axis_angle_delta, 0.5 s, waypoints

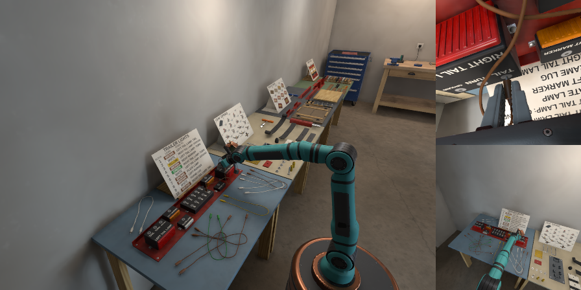R 712 -490 912, 54 -48 -69, 68 74 2, 11. Base. Camera 760 895 1859, -3 -87 -49, -100 4 -1

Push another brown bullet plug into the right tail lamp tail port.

position: 0.0 0.1 -1.2; rotation: -0.14 0.81 0.57 0.8; gripper: 0.0
